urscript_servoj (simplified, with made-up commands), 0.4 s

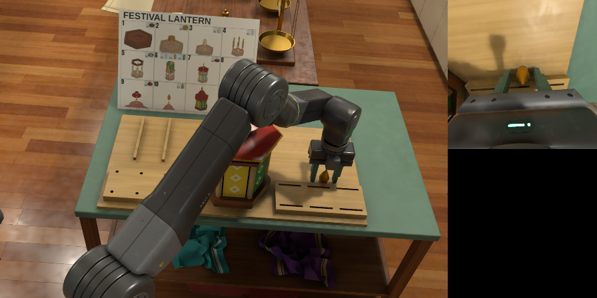R joints 10 66 51 0 63 142, 711 -180 35, 0 0 -100, 48 -88 0, 49. Torso joints 442. Base. Camera -237 -355 1039, 63 32 -71, 51 -86 6
servoj([0.1724, 1.1432, 0.8909, -0.0028, 1.1079, 2.4732])
rq_move(141)
set_torso([0.442])
set_base([0.000, 0.000, 0.0000])

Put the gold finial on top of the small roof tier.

servoj([0.1731, 1.1461, 0.8880, -0.0022, 1.1106, 2.4720])
rq_move(255)
set_base([0.000, 0.000, 0.0001])
